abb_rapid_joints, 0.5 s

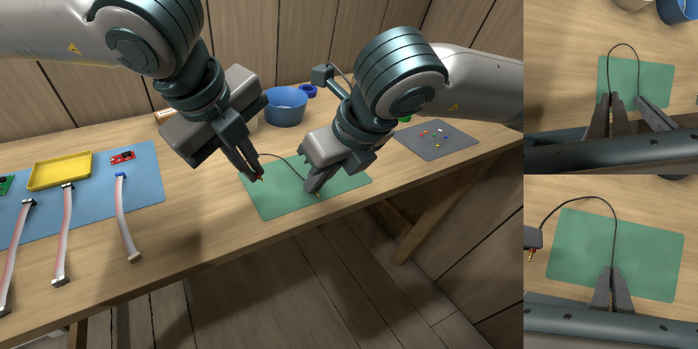R joints 92 36 -70 137 -92 97 73, 467 -100 17, 29 16 -94, 46 -89 0, 6. L joints 109 30 -80 133 -85 80 145, 445 15 75, 26 -30 -92, 56 -72 40, 6. Torso joints 458. Base. Head 0 44. Camera 136 0 367, 72 0 -70, 0 -100 0
T_ROB_R: MoveAbsJ [92.5,35.7,-70.5,137.2,-92.0,97.3,72.9], vmax, fine, tool0;
T_ROB_R: g_MoveTo 5.7;
T_ROB_L: MoveAbsJ [109.3,29.7,-80.1,133.3,-84.5,79.5,145.2], vmax, fine, tool0;
T_ROB_L: g_MoveTo 6.0;
Set_torso [458.5];
Set_base [0.0,0.0,0.0];
Set_head [0.0,44.1];

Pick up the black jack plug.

T_ROB_R: MoveAbsJ [96.5,32.7,-63.2,115.3,-73.3,97.2,66.6], vmax, fine, tool0;
T_ROB_R: g_MoveTo 0.4;
T_ROB_L: MoveAbsJ [110.8,32.3,-76.6,125.7,-77.7,79.7,132.4], vmax, fine, tool0;
T_ROB_L: g_MoveTo 0.5;
Set_base [-0.1,0.0,0.0];
Set_head [-0.1,43.9];
